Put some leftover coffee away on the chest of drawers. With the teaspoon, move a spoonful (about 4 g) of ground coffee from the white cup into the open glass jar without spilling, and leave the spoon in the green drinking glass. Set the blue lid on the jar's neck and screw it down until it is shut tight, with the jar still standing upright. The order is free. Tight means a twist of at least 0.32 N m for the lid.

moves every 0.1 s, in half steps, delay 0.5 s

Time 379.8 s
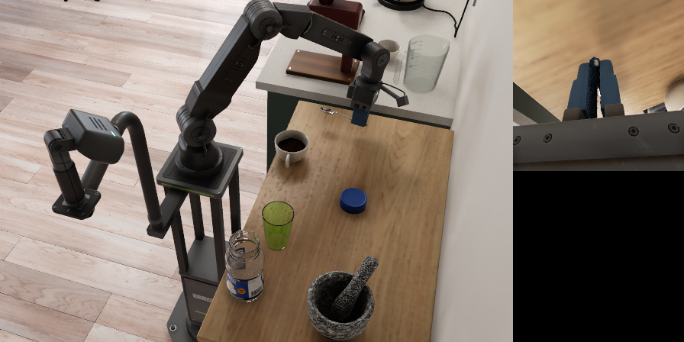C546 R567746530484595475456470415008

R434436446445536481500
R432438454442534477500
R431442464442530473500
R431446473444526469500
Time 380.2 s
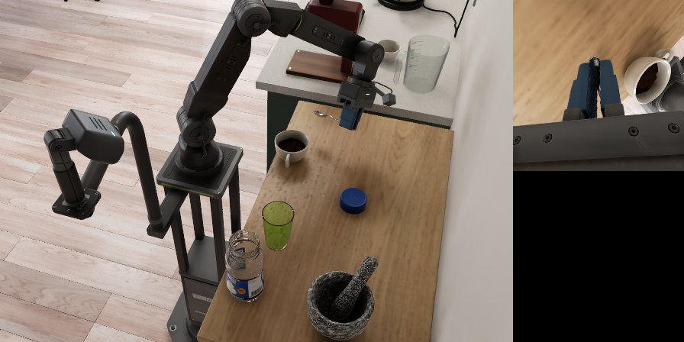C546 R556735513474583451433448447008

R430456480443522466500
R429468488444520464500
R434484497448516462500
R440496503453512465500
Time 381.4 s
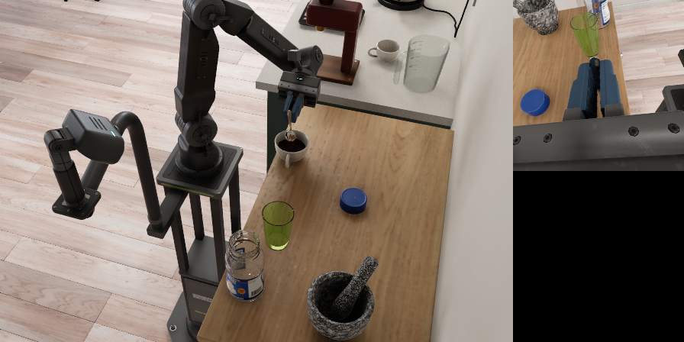C546 R517712497469521407405498531008

R501516503
R502530505496500503500
R502542505496500503500
R503544504
R501538503503500499500
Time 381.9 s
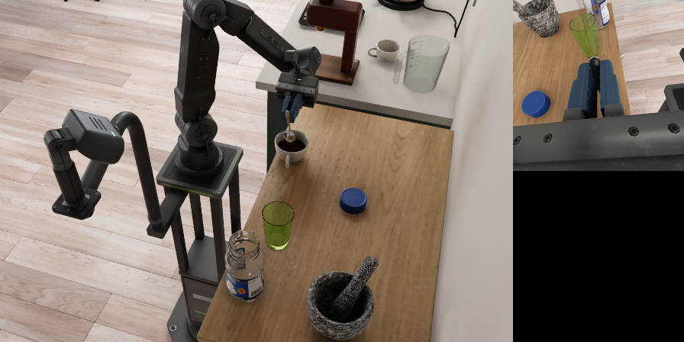C546 R517713497469521407405500531008

R500534500509500496500
R498530495517500493500
R497526492522500493500
R496520491524500492500
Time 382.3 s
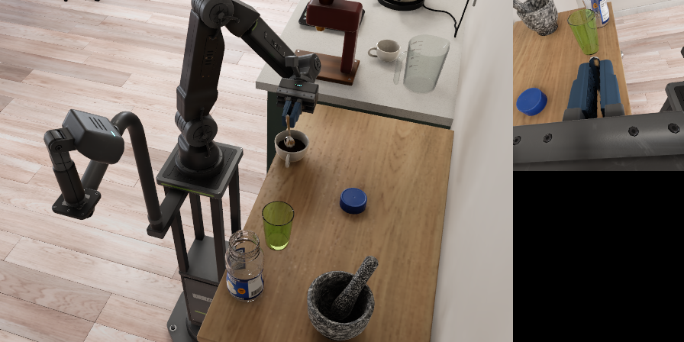C546 R517718498469518407405500531008

R497520489528500490500
R496520487531500489500
R496520487532500490500
R496522487533500488500
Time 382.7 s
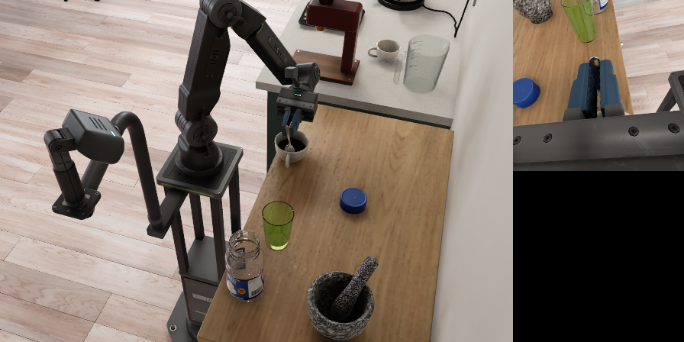C546 R517726498470524408405500531008

R497522489533500488500
R497522492533500488500
R498524495532500490500
R499526497532500490500
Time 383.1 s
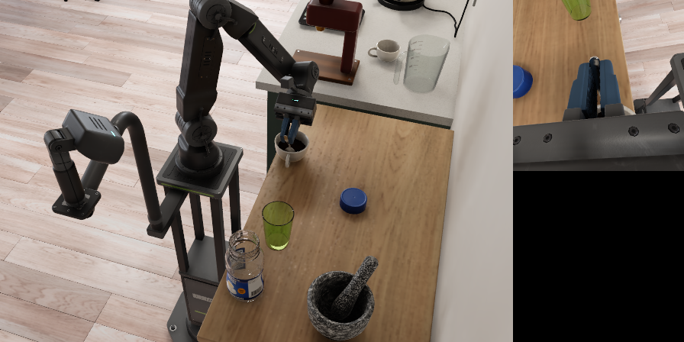C546 R517730496472544415405500531008

R500524500533500488500
R500520500533500488500
R500516500532500490500
R500514500532500490500
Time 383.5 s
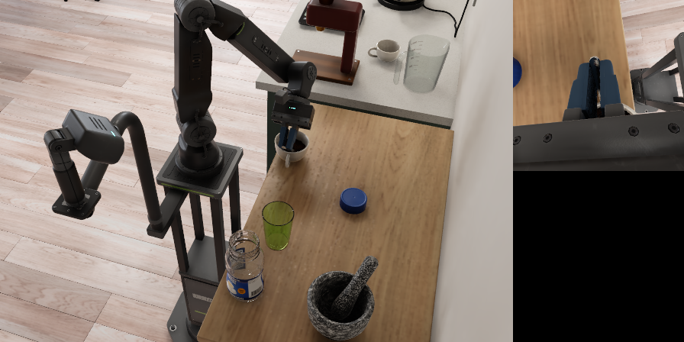C546 R516735493476566428405500532008

R500512500533500488500
R498512499532500490500
R499510497531500489500
R499508497531500489500
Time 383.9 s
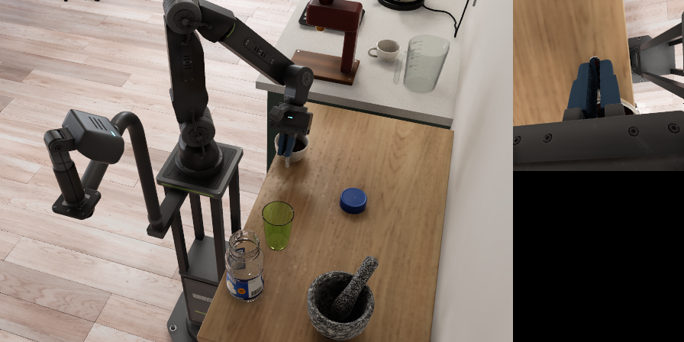C546 R516740493482583447405500532008

R499506497531500489500
R499504497528500490500
R499504497527500491500
R501502498525500490500
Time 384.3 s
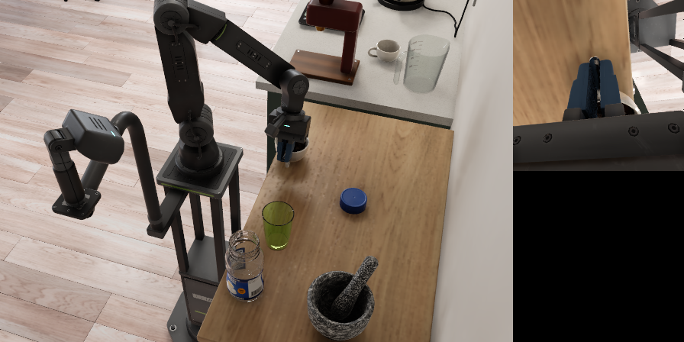C546 R516743493489594468405500532008

R499496497520500492500
R496488494511498497500
R496486491504498500500
R497488489502500501500
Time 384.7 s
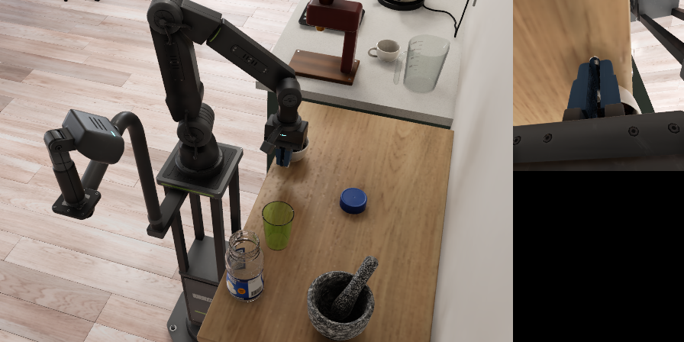C546 R515744492497599490405500532008

R497494492
hold
hold
R500500500
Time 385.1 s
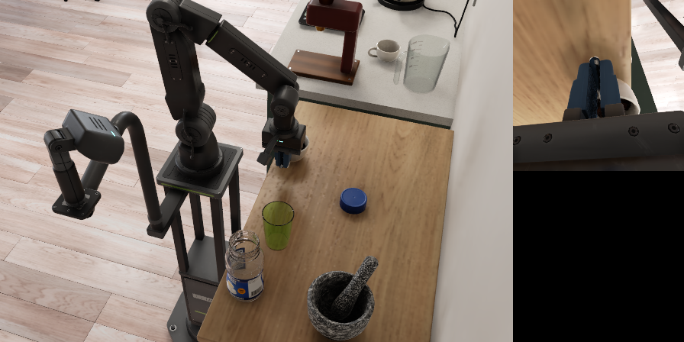C546 R515743491502600504405501531008

hold
R498498499
R497492496500502500500
R495486493500504500500
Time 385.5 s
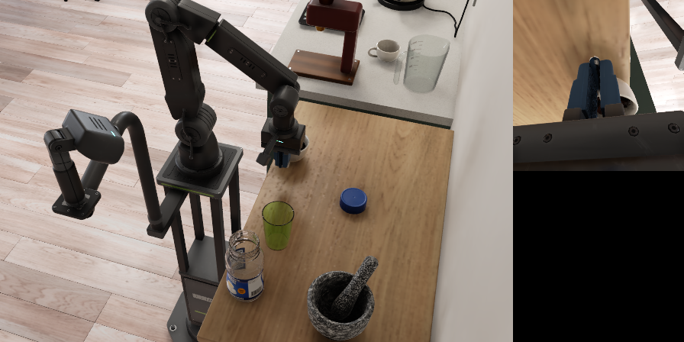C546 R515742490502600505405500531008

R488478480500506500500
R481470463500508500500
R474466446500512500500
R468464432500516500500
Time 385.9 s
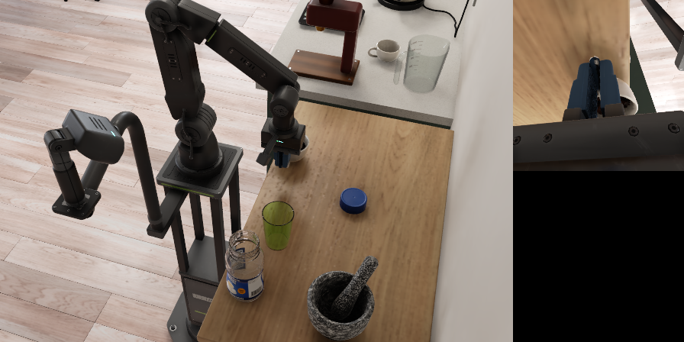C546 R515742490502600505405500531008

R462464422500516500500
R460466416499516502500
R460468416499518502500
R461470415499518502500
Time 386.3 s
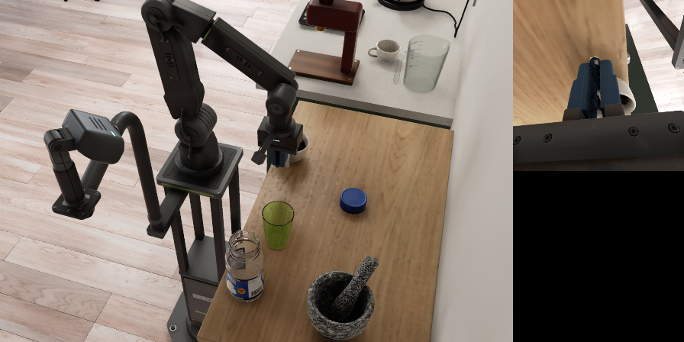C546 R512737485502600505406500535008

R459472414500518500500
R459474414500518500500
R459474414497518501500
R460474412499518502500
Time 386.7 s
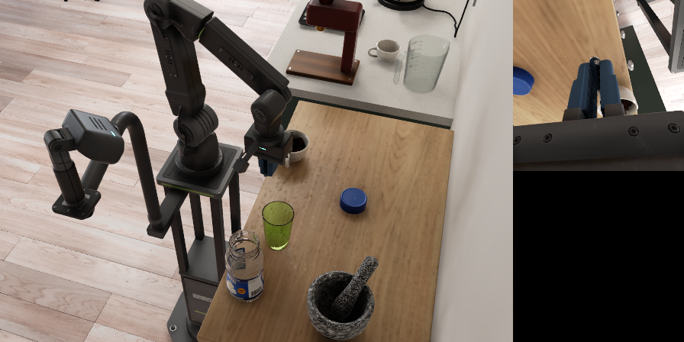C546 R505730470503600505411500546008

R460476412500518500500
R459478414500518500500
R459478414499518502500
R462478413499518502500
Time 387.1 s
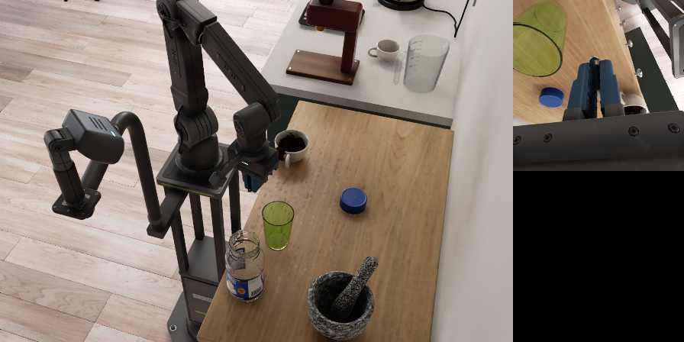C546 R496724452504600505418500557008

R462480413500520500500
R460484412498520499500
R462488413497518501500
R463490418499516502500
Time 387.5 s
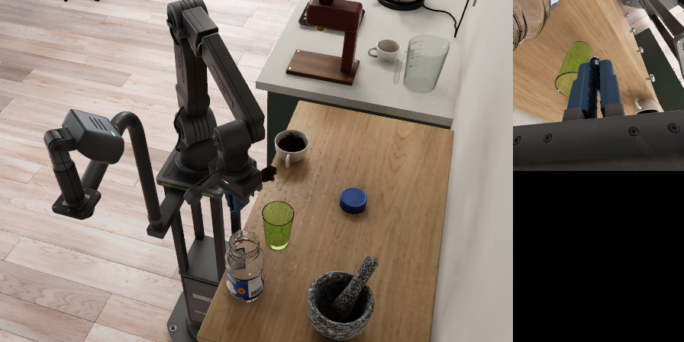C546 R488718433504600505426500568008

R469498430500514500500
R476504445500512500500
R486510466500508500500
R493512483500506500500
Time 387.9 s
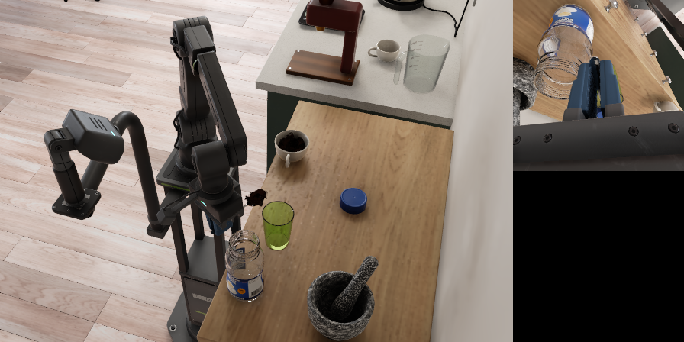C546 R479714414504600504437500578008

R496508494
hold
hold
R500496500495500506500
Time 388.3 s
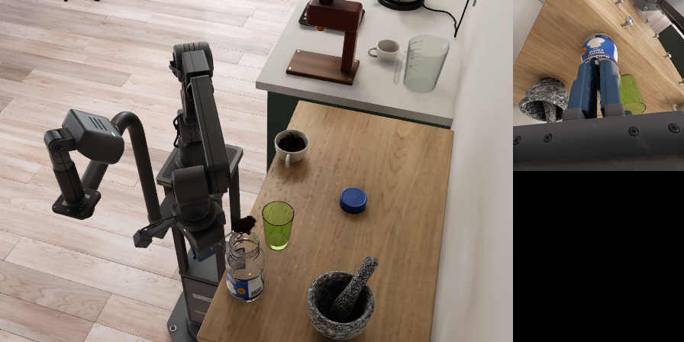C546 R473713399504600503445500584008

R498492499491500513500
R498488499486500522500
R498486499483500529500
R500484500481500533500
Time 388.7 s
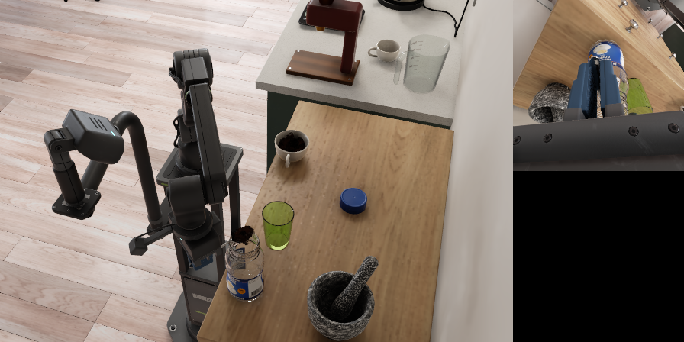C546 R472715397504600503448500585008

R502480501481500533500
R504480502481500533500
R504480505479500532500
R508480506481500533500
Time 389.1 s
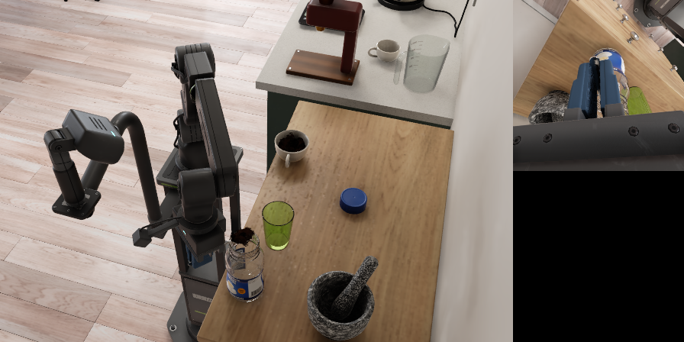C546 R472713397492600495448500585008

R511476505482500531500
R512476506482500531500
R512478508481500533500
R515480510481500533500
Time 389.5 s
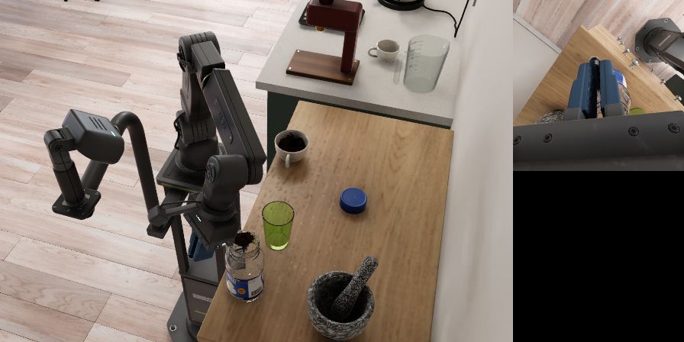C546 R472709397469593481448500585008

R517480511481500533500
R519480512481500533500
R520480513481500533500
R520480513482500531500
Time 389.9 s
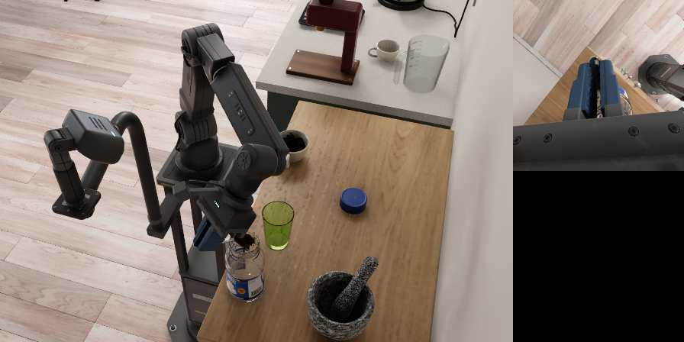C546 R474704398449580468448500585008

R522482514482500531500
R524484515481500533500
R526484515479500532500
R526486515479500532500
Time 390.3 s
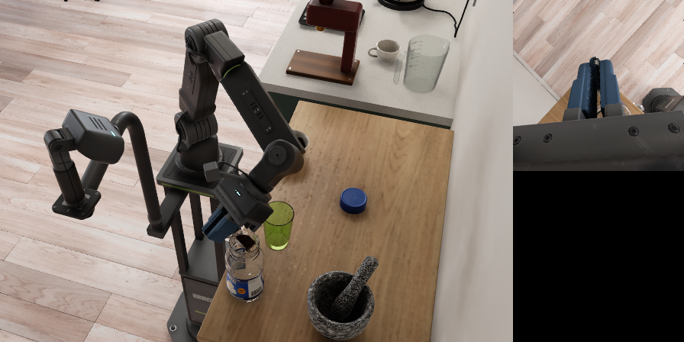C546 R478700401431559458448500585008

R524488515482500531500
R521492511485500526500
R514496507489500517500
R507498504495500509500
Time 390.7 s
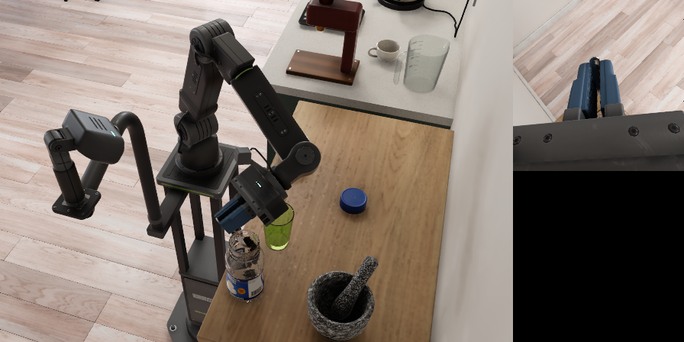C546 R483696404420535451448500585008

hold
R500500500
R500500500500500500500
hold
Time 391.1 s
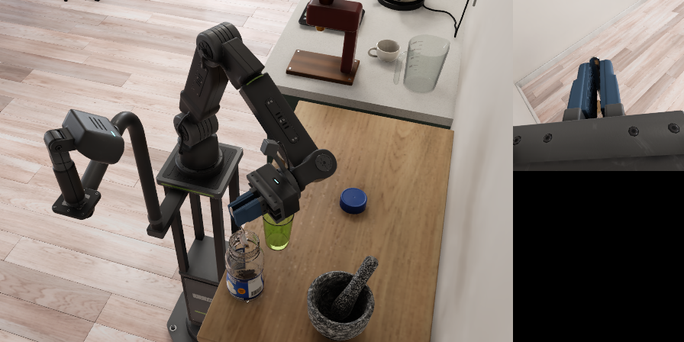C546 R488694407416512448447501585008

R500496500
R500490500
R500478500
R497462501
R502452510501500498500
R511450526503500495500
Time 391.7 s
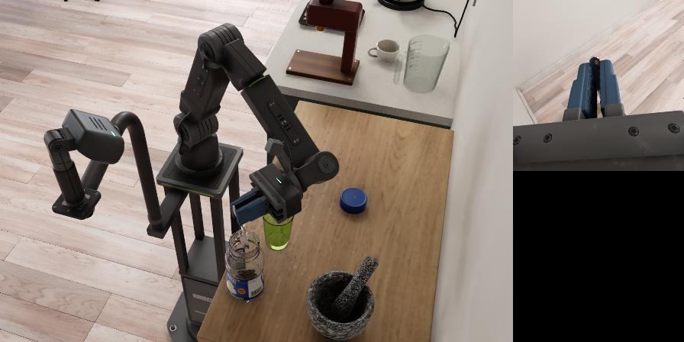C546 R488693407415509448447500585008

R525468547504500493500
R539500569504500488500
R544530581506500488500
R546546582508500488500
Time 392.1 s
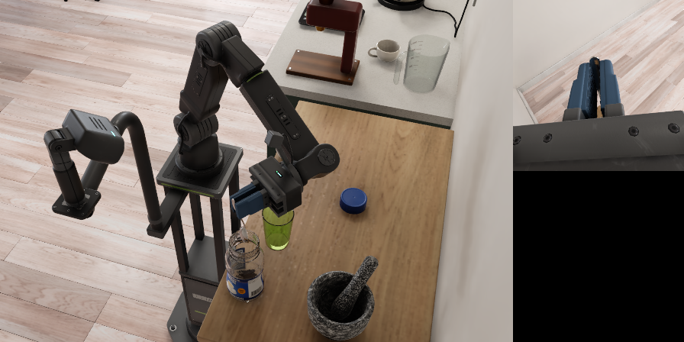C546 R488688407415509448447500585008

R543556574507500490500
R537564564506502492500
R526560545505502494500
R514546525
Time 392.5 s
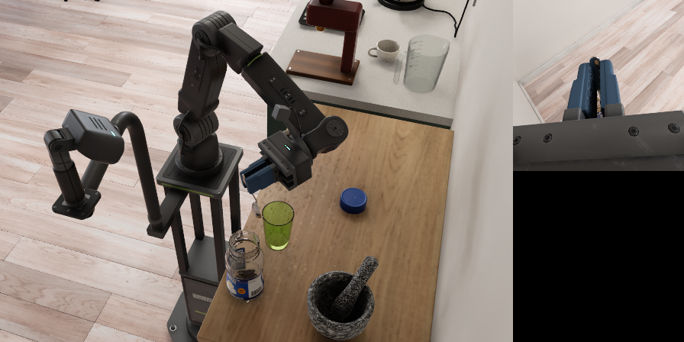C546 R494684419416516448447501585008

R504528509
R501514503
R500504500501500498500
hold
